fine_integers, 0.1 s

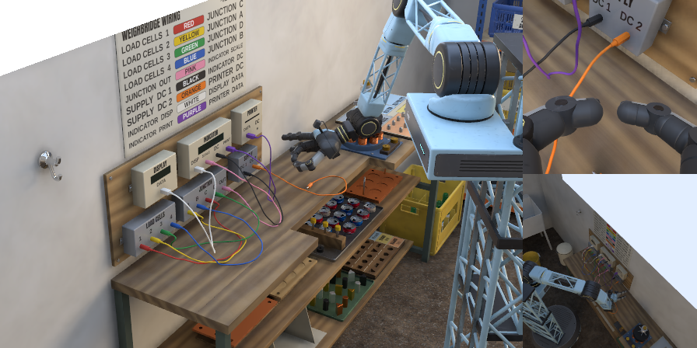R 448 -568 905, 85 13 -51, 19 -98 8, 13, tips 0 -19 158, 30 125 157, 0 17 160, -30 124 157. Base. Camera 536 1766 2041, 1 -89 -45, -100 -1 1
44803,-56828,90469,-26852,-3272,-15484,1250,0,-1877,15790,3034,12458,15690,0,1703,15999,-3034,12439,15673,0,0,0

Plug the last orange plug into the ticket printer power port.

43175,-57199,89894,-26714,-5718,-14160,1221,0,-1863,15768,3034,12511,15670,0,1744,16031,-3034,12472,15652,21,0,4
